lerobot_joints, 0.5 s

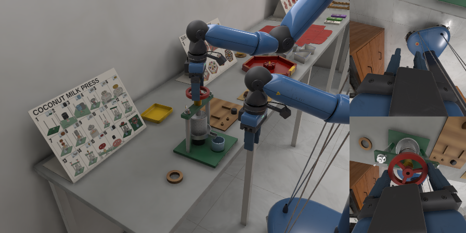R joints -24 34 75 0 -109 25, 578 6 251, 1 0 -100, -2 -100 0, 89. L joints -3 -8 118 0 -110 -20, 380 200 175, 0 0 -100, -40 -92 0, 34. Torso joints 824. Base. Camera 436 1015 788, 19 -82 -54, -98 -19 -6
{"right_j1.pos": -24.1, "right_j2.pos": 33.6, "right_j3.pos": 75.4, "right_j4.pos": -0.2, "right_j5.pos": -108.5, "right_j6.pos": 25.0, "right_grip.pos": 95, "left_j1.pos": -3.2, "left_j2.pos": -7.6, "left_j3.pos": 117.8, "left_j4.pos": -0.2, "left_j5.pos": -110.0, "left_j6.pos": -20.3, "left_grip.pos": 36, "t1.pos": 824.0, "forward.pos": 0.0, "left.pos": 0.0, "turn_left.pos": 0.0}

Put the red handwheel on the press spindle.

{"right_j1.pos": -24.1, "right_j2.pos": 33.3, "right_j3.pos": 74.6, "right_j4.pos": -0.2, "right_j5.pos": -107.4, "right_j6.pos": 25.0, "right_grip.pos": 82, "left_j1.pos": -3.2, "left_j2.pos": -7.6, "left_j3.pos": 117.8, "left_j4.pos": -0.2, "left_j5.pos": -110.0, "left_j6.pos": -20.3, "left_grip.pos": 36, "t1.pos": 824.0, "forward.pos": 0.1, "left.pos": -0.1, "turn_left.pos": 0.0}
